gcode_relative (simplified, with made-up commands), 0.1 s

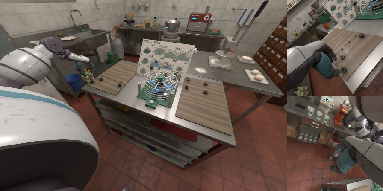R 619 -439 285, 0 0 -100, -100 9 0, 36, tips 21 30 153, 30 86 155, 6 86 155. L 376 826 92, 0 0 -100, -100 -1 0, 38, tips 21 -29 153, 30 -88 155, 6 -87 155. Base. Head 45 45. Camera 215 58 496, 50 50 -70, 71 -71 0

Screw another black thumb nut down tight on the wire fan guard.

T1 G91 G1 X0.0 Y0.0 Z0.0 A0.0 B0.0 C0.0 S35.6
T2 G91 G1 X-1.0 Y1.4 Z-2.3 A-0.2 B-0.4 C1.0 S38.9
